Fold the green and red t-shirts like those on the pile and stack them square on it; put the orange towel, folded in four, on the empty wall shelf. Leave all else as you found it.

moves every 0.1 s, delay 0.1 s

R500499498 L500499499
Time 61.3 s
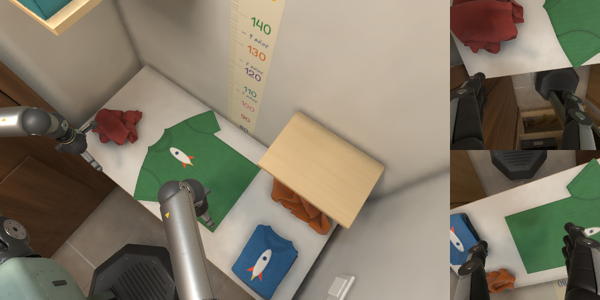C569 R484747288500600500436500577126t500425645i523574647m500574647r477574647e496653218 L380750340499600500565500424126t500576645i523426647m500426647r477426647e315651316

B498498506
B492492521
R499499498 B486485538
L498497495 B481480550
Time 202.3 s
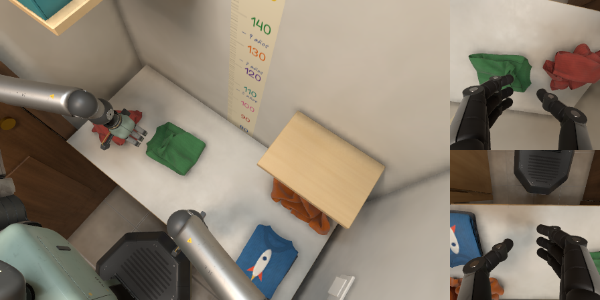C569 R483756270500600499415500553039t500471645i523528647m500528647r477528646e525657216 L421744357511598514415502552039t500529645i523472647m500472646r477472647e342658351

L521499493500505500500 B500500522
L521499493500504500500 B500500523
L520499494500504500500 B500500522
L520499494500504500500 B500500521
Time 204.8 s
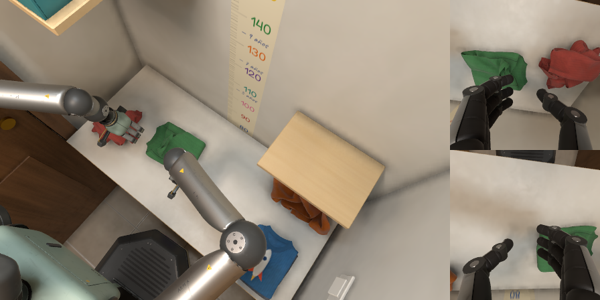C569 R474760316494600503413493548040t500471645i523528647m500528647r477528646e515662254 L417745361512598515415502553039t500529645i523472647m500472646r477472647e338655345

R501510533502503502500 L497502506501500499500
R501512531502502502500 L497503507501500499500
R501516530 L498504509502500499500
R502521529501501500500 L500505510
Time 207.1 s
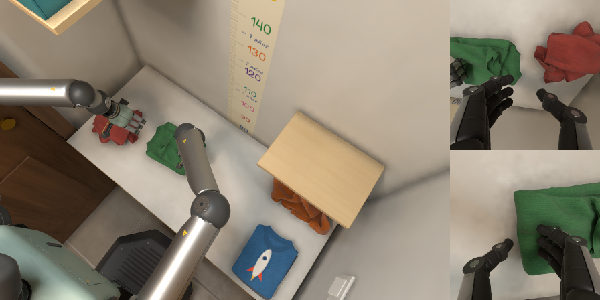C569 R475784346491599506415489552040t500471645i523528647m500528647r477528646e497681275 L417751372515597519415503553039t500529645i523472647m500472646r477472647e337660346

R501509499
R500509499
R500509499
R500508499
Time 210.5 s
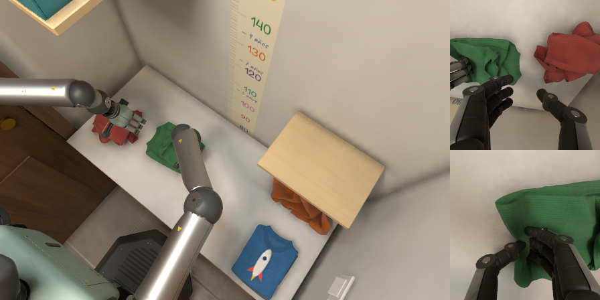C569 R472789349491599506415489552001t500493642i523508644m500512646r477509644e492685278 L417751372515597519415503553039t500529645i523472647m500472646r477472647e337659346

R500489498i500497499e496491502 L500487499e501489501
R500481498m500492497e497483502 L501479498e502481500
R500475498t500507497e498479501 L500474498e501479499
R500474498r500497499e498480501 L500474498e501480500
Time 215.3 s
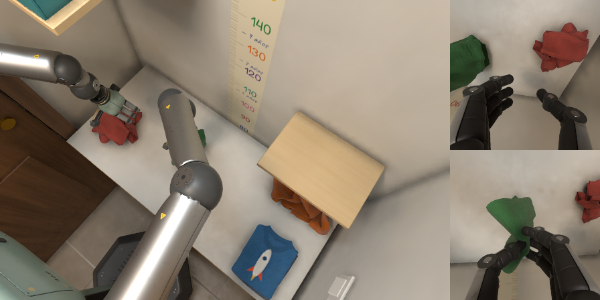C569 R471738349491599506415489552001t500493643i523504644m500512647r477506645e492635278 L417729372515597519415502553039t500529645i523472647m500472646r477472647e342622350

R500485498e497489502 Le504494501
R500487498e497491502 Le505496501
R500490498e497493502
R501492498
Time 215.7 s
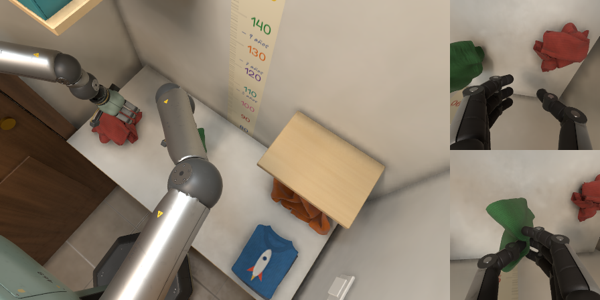C569 R471732349491599506415489552001t500493643i523504644m500512647r477505645e492629278 L417729372515597519415503553039t500529645i523472647m500472646r477472647e343619351

R500495498e496499502 Le505499500
hold
R500498498
hold
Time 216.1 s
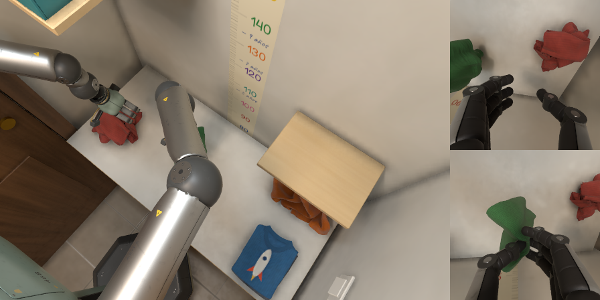C569 R472731349491599506415489552001t500493643i523504644m500512647r477505645e492626278 L417729372515597519415503553039t500529645i523472647m500472646r477472647e343618351

L500498498
hold
hold
hold
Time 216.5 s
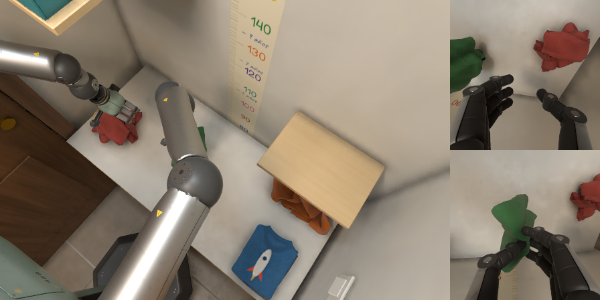C569 R471731349491599506415489552001t500493643i523504644m500512647r477505645e492627278 L417729372515597519415503553039t500529645i523472647m500472646r477472647e343618351

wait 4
B499500499
B491502493
B478505483
B465509471
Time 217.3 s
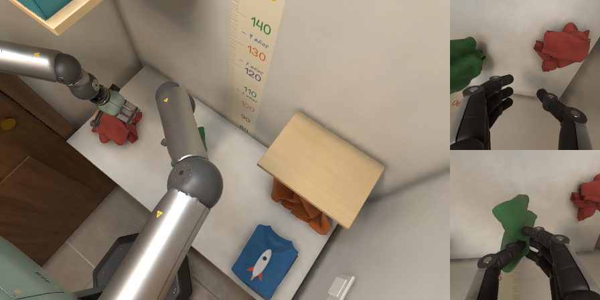C569 R472731348491599506416489553001t500493643i523504644m500512647r477505645e491626276 L417729372515597519415503553039t500529645i523472647m500472646r477472647e343618350

B454512463
B446514457
B443515455
B445515455
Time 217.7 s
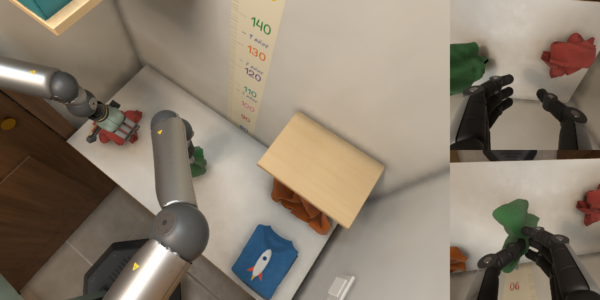C569 R470731325492599507422489561001t500493643i523503644m500512647r477505645e483626252 L418729354517597517422503562039t500529645i523472647m500472646r477472647e342618342

B451513459
B459511466
B471508475
B485504487
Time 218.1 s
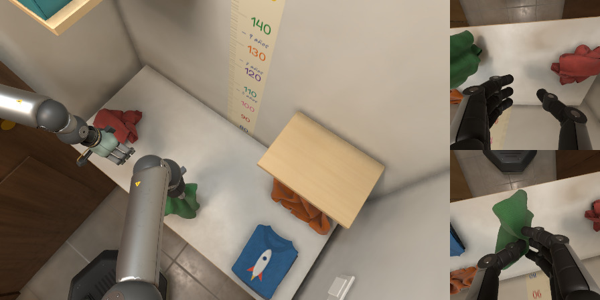C569 R465731299493599508430489571001t500493643i523503644m500512647r477505645e468627226 L418729335519597515430503571039t500529645i523472647m500472646r477472647e342618332

hold
hold
hold
hold
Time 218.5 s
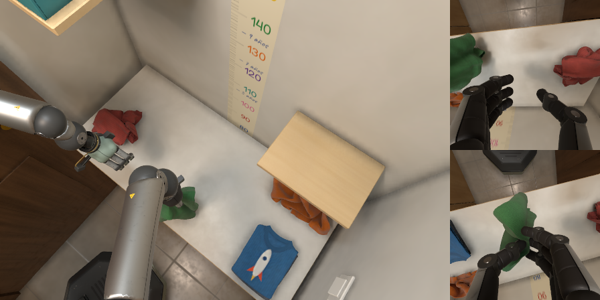C569 R465731296493599508432489572001t500493643i523503644m500512647r477505645e465627222 L418729332520597514432503573039t500529645i523472647m500472646r477472647e342618330

hold
hold
hold
hold
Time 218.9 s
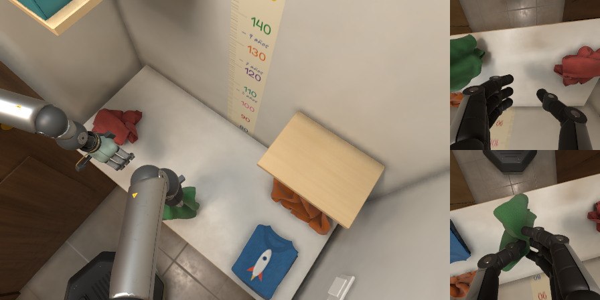C569 R465731295493599508432489572001t500493643i523503644m500512647r477505645e466626221 L418729332520597514432503573039t500529645i523472647m500472646r477472647e341618331

hold
hold
hold
hold
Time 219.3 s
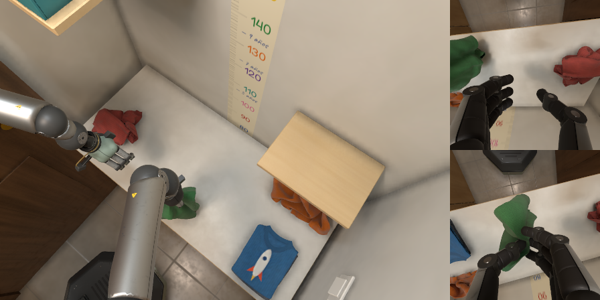C569 R465731295493599508432489572001t500493643i523503644m500512647r477505645e466627221 L418729332520597514432503573039t500529645i523472647m500472646r477472647e341618330

R503497496501498499500
R508497495501495497500
R515496494501492495500
R519496493502489494500
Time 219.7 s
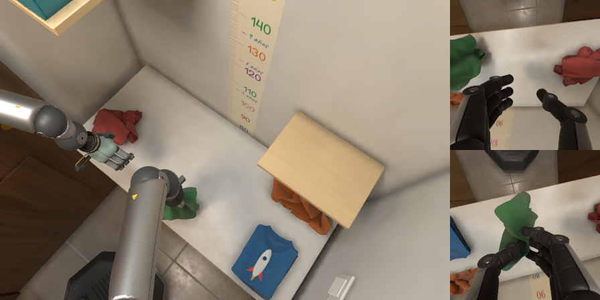C569 R466731295494599508429490569001t500493643i523503644m500512647r477505645e467626220 L418729332520597514432503573039t500529645i523472647m500472646r477472647e341618330

R520496492502488494500
R520496492502489494500
R520495492502489494500
R520496491502488494500
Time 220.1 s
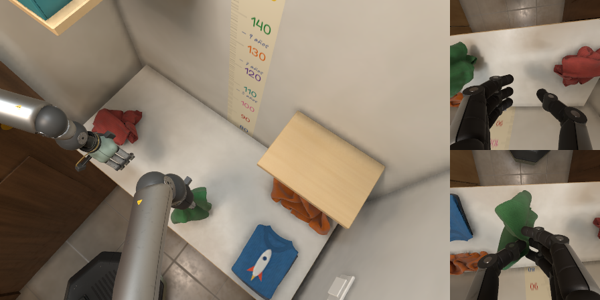C569 R475729292502599511417495556001t500494643i523503644m500512647r477505645e469622218 L418729332520597514432503573039t500529645i523472647m500472646r477472647e341618330

R519496492502488494500r500497499
R520496492502489494500e507500492
R520496492501489494500e507502492
R522497492501489494500t500510496e506498492
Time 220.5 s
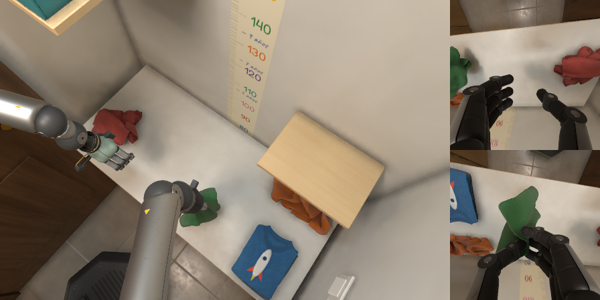C569 R484728290508599514409502541001t500494643i523503644m500512647r477505645e473620213 L418729332520597514432503573039t500529645i523472647m500472646r477472647e341618330

R521497492502489494500e506498492
R521496492502488494500e508499489
R521496492502488494500t500510495i500498499m500488496r500496498e509503488
R522497492502489494500
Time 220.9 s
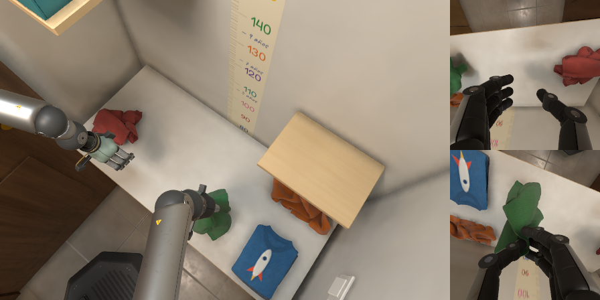C569 R494727287514597518403510524001t500494643i523503644m500513647r477505645e477618209 L418729332520597514432503573039t500529645i523472647m500472646r477472647e341618330

R521498492502489494500i500498500e508503488
R522497492502489493500e509505486
R521497491502489494500
R521497492502488494500e508504487
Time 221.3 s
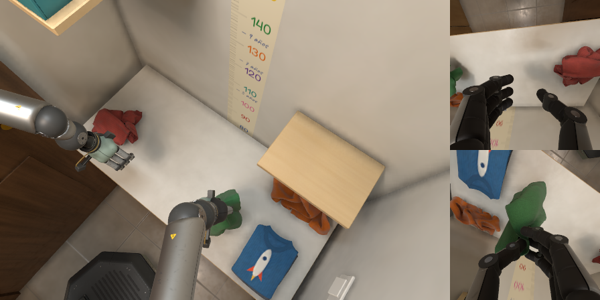C569 R504726284520595524402519507001t500494643i523502644m500513648r477504645e481619202 L418729332520597514432503573039t500529645i523472647m500472646r477472647e341618330

R522497492502488494500e508507487
R522498492502489493500e508511487
R522498492501489493500e507511487
R522498492500489493500e505509490
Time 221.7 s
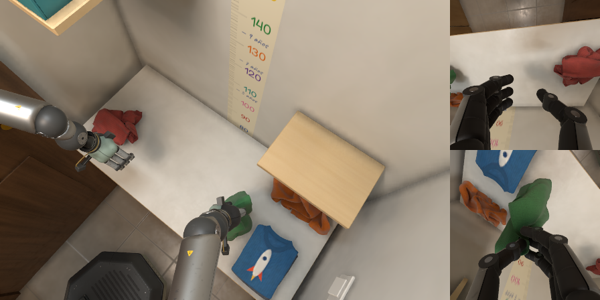C569 R514725281524592530404528490001t500494643i523502644m500513648r477504645e485621195 L418729332520597514432503573039t500529645i523472647m500472646r477472647e341618330

R522498492500490492500e505509489
R522498491500490492500e504505491
R522498491501489492500e504503492
R523498492501489492500e504507491
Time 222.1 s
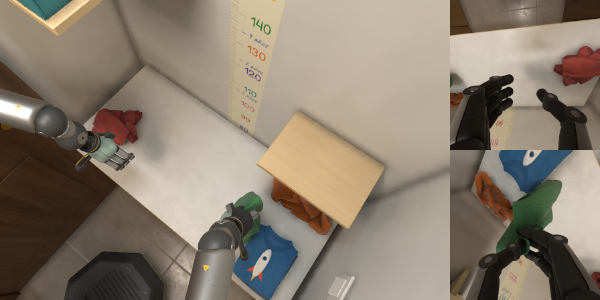C569 R524725278529590534411538475001t500494643i523502644m500513648r477504645e488623189 L418729332520597514432503573039t500529645i523472647m500472646r477472647e341618330

R523498492500490492500e504509490
R522499491500489492500
R524498491500489492500
R524499492500489492500e502510493 Le503501499
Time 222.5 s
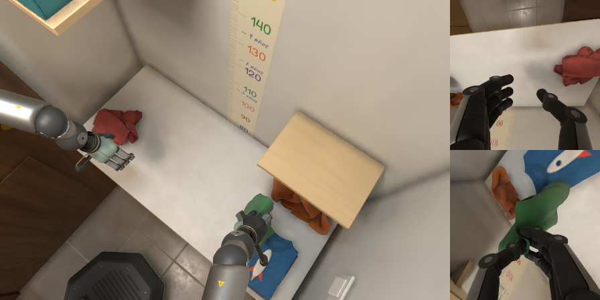C569 R535724275533586539421548461001t500494643i523502644m500513648r477504645e490625184 L418729332520597514432503573039t500529645i523472647m500472646r477472647e341618330

R525498493500490492500e502511493 Le504501499
R525499492500490493500
R526498493501490493500e501510498
R527500493501491493500e500514499
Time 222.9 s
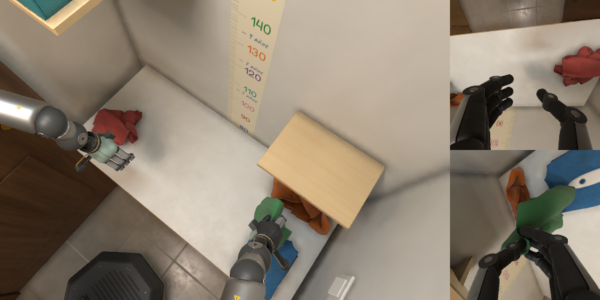C569 R546724272536582544435556449001t500494643i523502644m500513648r477504645e491628180 L418729332520597514432503573039t500529645i523472647m500472646r477472647e342618330

R528503494500493492500e498516505
R529505495500493492500e496516510
R524505496501494494500
R517502497501496496500
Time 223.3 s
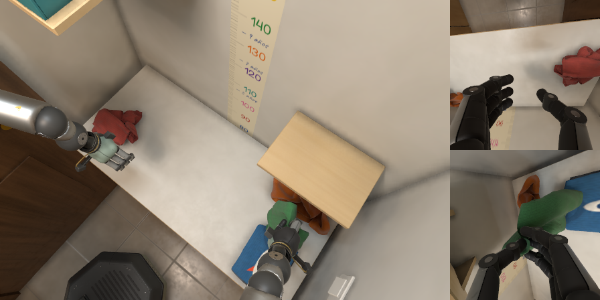C569 R559726270539578549448562441001t500494643i523502644m500513648r477504644e490634180 L418729332520597514432503573039t500529645i523472647m500472646r477472647e342618330

R508500498
R501499498500500499500
hold
hold
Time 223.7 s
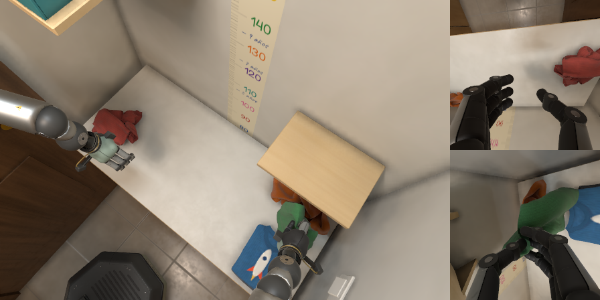C569 R564727270539577551452564440001t500494643i523502644m500513648r477504644e490636181 L418729332520597514432503573039t500529645i523472647m500472646r477472647e342618330

hold
hold
R498499500
hold
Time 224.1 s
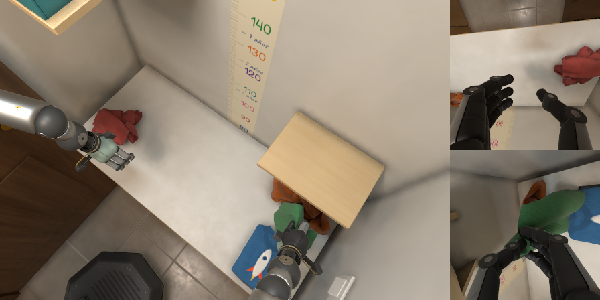C569 R564727269540576551452564440001t500494643i523502644m500513648r477504644e490636181 L418729332520597514432503573039t500529645i523472647m500472646r477472647e342618330

hold
hold
R498498498
hold
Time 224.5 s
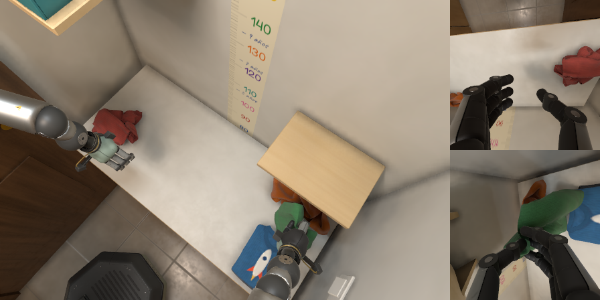C569 R564727270540577551452564440001t500494643i523502644m500513648r477504644e490636182 L418729332520597514432503573039t500529645i523472647m500472646r477472647e342618330

hold
hold
hold
hold
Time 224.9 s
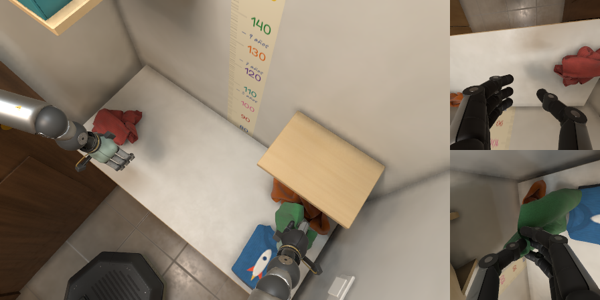C569 R564727269540576551452564440001t500494643i523502644m500513648r477504644e490636181 L418729332520597514432503573039t500529645i523472647m500472646r477472647e342618330

hold
hold
hold
hold
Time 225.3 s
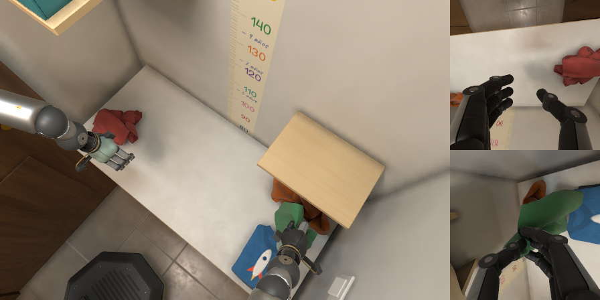C569 R564727270540577551452564440001t500494643i523502644m500513648r477504644e490636181 L418729332520597514432503573039t500529645i523472647m500472646r477472647e342618330

hold
hold
hold
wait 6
R498504499
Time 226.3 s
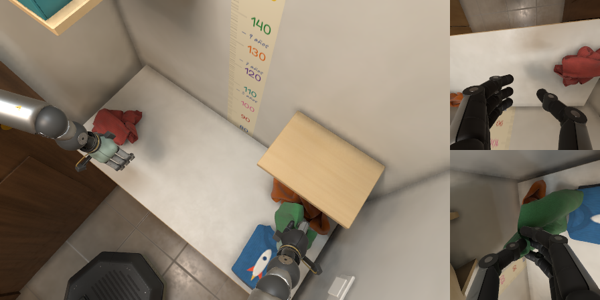C569 R564727270540577551452564440001t500494643i523502644m500513648r477504644e490636181 L418729332520597514432503573039t500529645i523472647m500472646r477472647e342618330

R498510499
R499517499
R499521499
R497523498
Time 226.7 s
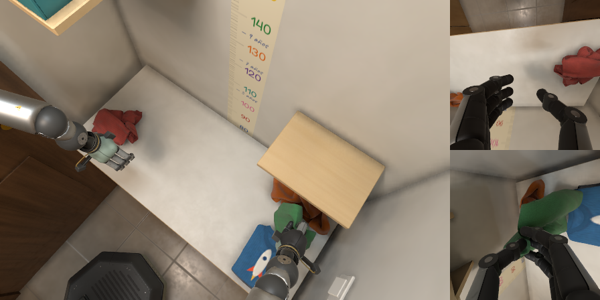C569 R564732270540577551452564440001t500494643i523502644m500513648r477504644e489640183 L418729332520597514432503573039t500529645i523472647m500472646r477472647e342618330

R496521496
R493519491501500499500
R490518488502500498500
R488519485
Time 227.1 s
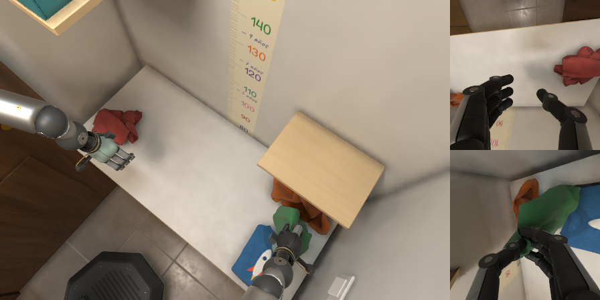C569 R562742268540576551453565440001t500494643i523502644m500513648r477504644e487646184 L418729332520597514432503573039t500529645i523472647m500472646r477472647e342618330

R488518484501500499500
R488518484501500499500
R488517485501500499500
R488517486
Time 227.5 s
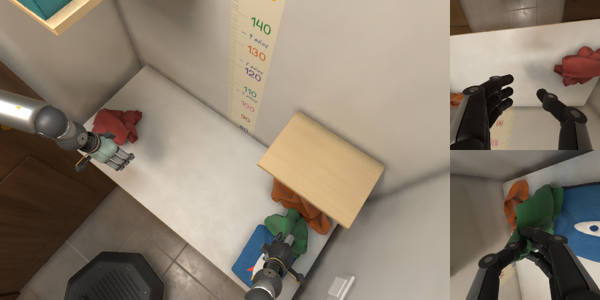C569 R558750262541575552454567441001t500494643i523502644m500513648r477504644e488650177 L418729332520597514432503573039t500529645i523472647m500472646r477472647e342618330

R487517486502500500500
R488516485502500499500r500497499
R488516484e497513489
R487515485e497513489
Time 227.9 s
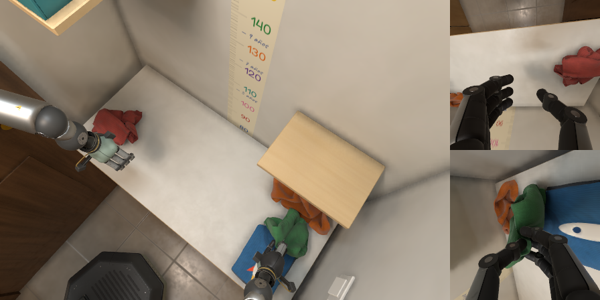C569 R553758256542573554454568443001t500494643i523501644m500513648r477504644e488653172 L418729332520597514432503573039t500529645i523472647m500472646r477472647e342618330

R487515484501500499500e498511490
R487515484
R488513484
R487512484501500500500
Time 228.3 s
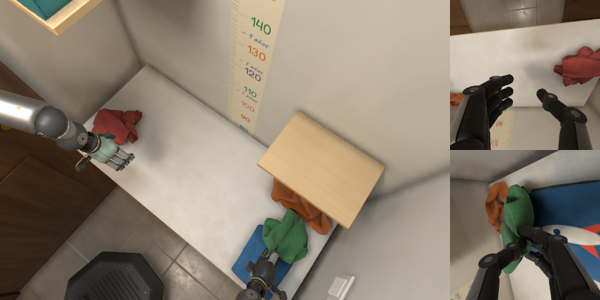C569 R548765249543572554455569443001t500494643i523501644m500513648r477504645e488657166 L418729332520597514432503573039t500529645i523472647m500472646r477472647e342618330

R486512483
R486512483501500499500
R485512482
R486511482
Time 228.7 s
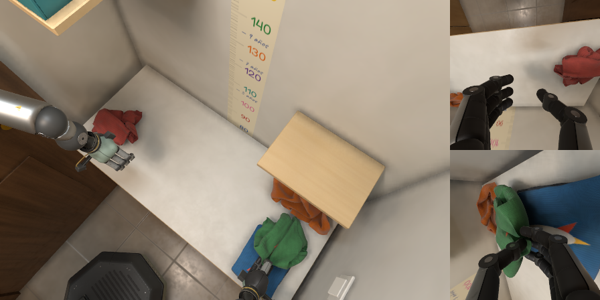C569 R542771242543571555455570444001t500494643i523501644m500513648r477504645e487660161 L418729332520597514432503573039t500529645i523472647m500472646r477472647e342618330

R486510483
R488507486
R491505490
R495502495501500499500
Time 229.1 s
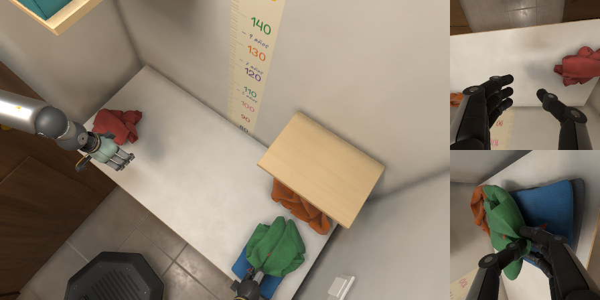C569 R537776235543571555456570444001t500494643i523501644m500513648r477504645e486662156 L418729332520597514432503573039t500529645i523472647m500472646r477472647e342618330

hold
R499499499500500500500
hold
hold
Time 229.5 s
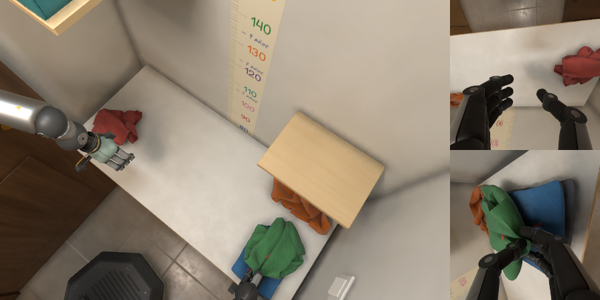C569 R536777234544571556456571445001t500494643i523501644m500512648r477504645e486663155 L418729332520597514432503573039t500529645i523472647m500472646r477472647e342618330

hold
R501493503
R504486508
R507479513
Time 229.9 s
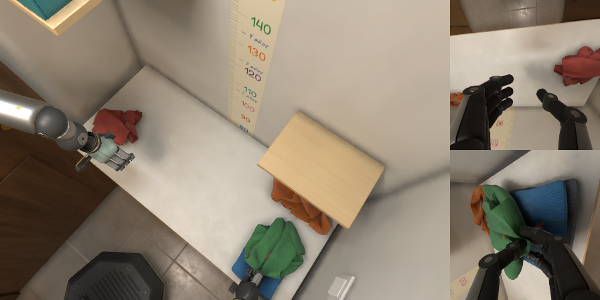C569 R536775235544571556456571445001t500494643i523501644m500513648r477504645e486662155 L418729332520597514432503573039t500529645i523472647m500472646r477472647e342618330

R508475517499500501500
R508472518
R507470518
R506470516499500500500e505482507
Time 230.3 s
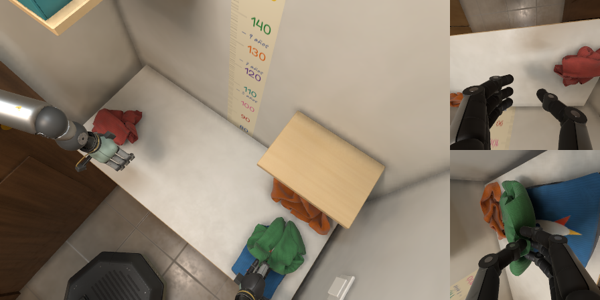C569 R540765242543572555455570444001t500494643i523501644m500513648r477504645e489656156 L418729332520597514432503573039t500529645i523472647m500472646r477472647e342618330

R505468515e506481508
R505466515499500501500
R504466515
R504463516
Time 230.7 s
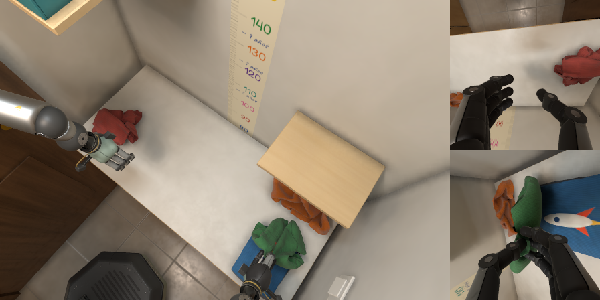C569 R543751249542573554455569443001t500494643i523501644m500513648r477504645e491648157 L418729332520597514432503573039t500529645i523472647m500472646r477472647e342618330

R503464514499500500500
R501465514499499501500
R499468514499500501500
R497473513
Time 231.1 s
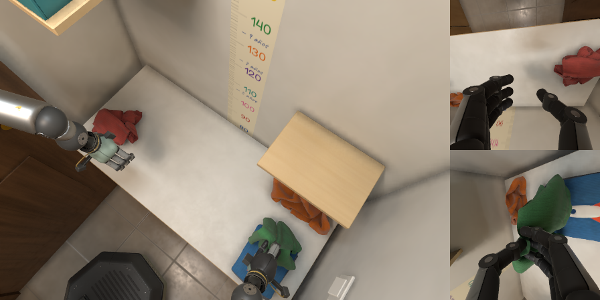C569 R544736256541574553454568442001t500494643i523501644m500513648r477504645e493640158 L418729332520597514432503573039t500529645i523472647m500472646r477472647e342618330

R495479512499500501500
R490482514
R485486516500501502500e500492515
R480487519501502502500
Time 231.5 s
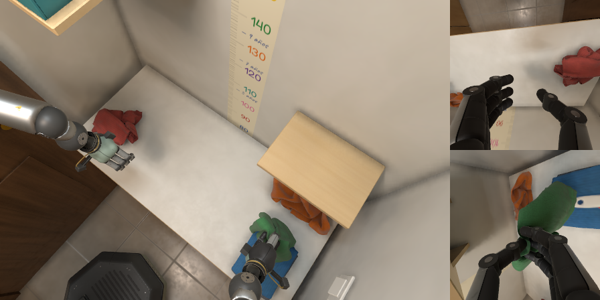C569 R541728262541575552453566442001t500494643i523501644m500513648r477504645e493635160 L418729332520597514432503573039t500529645i523472647m500472646r477472647e342618330

R476488522500503502500
R472490524500502502500
R471491524500502502500
R470493524500502502500
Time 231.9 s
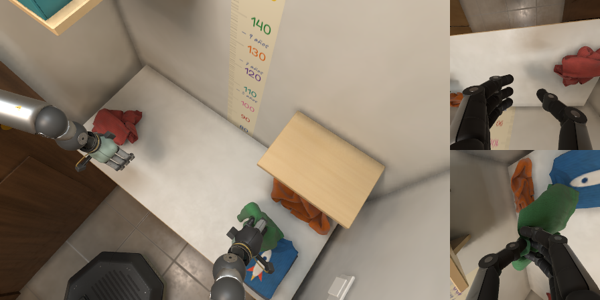C569 R531723272540576551449565444001t500494643i523501644m500513648r477504645e493632167 L418729332520597514432503573039t500529645i523472647m500472646r477472647e342618330

R471495523500502501500
R471498521500502501500
R472499519500503500500e494501526
R472498519499503499500
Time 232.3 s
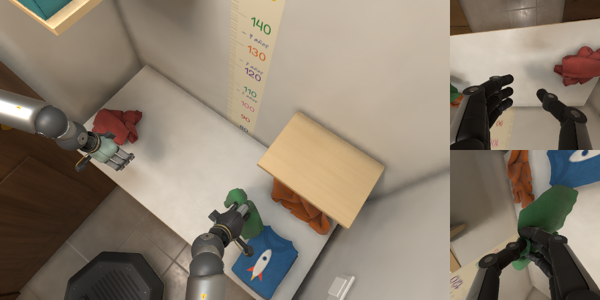C569 R519722283540577550445564446001t500494643i523501644m500513648r477504645e491633176 L418729332520597514432503573039t500529645i523472647m500472646r477472647e342618330

R473498518499503498500
R472499518499503499500
R471499517499502499500
R470499517499502499500
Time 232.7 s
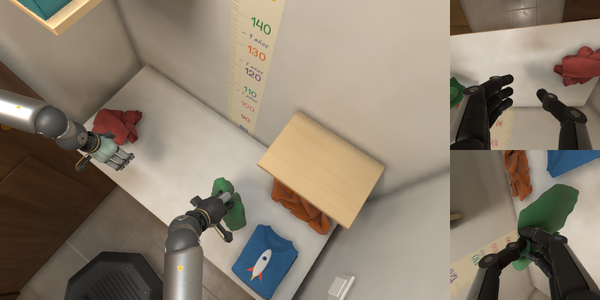C569 R507722291544577547444564447001t500494643i523501644m500513648r477504645e488634188 L418729332520597514432503573039t500529645i523472647m500472646r477472647e342618330

R470499516499503499500
R476499512499503499500
R483498509
R491499503
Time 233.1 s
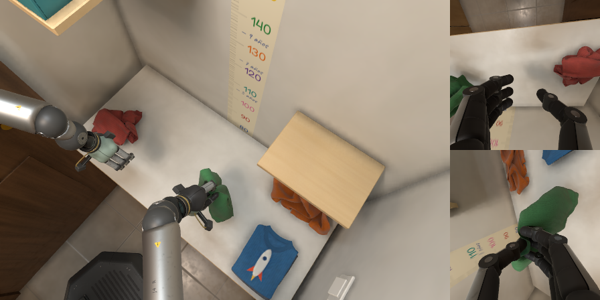C569 R495722298546577544443564448001t500494643i523501644m500513648r477504645e483636198 L418729332520597514432503573039t500529645i523472647m500472646r477472647e342618330

hold
R500499498
hold
hold
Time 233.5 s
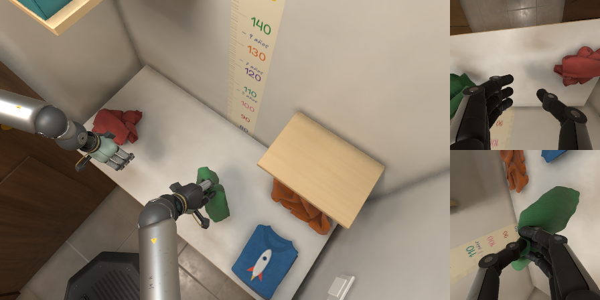C569 R494722299547577544443564448001t500494643i523501644m500513648r477504645e482636200 L418729332520597514432503573039t500529645i523472647m500472646r477472647e342618330

hold
R500499498
R501499498
hold
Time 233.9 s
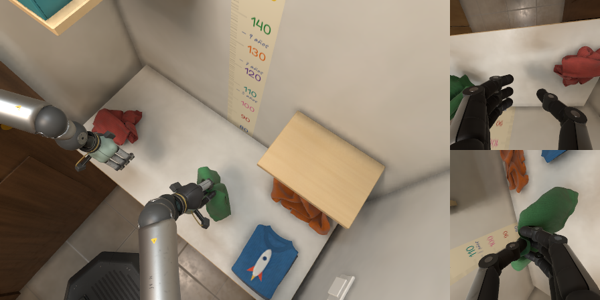C569 R494722299547577544443564448001t500494643i523501644m500513648r477504645e482636200 L418729332520597514432503573039t500529645i523472647m500472646r477472647e342618330

hold
hold
hold
B502500501
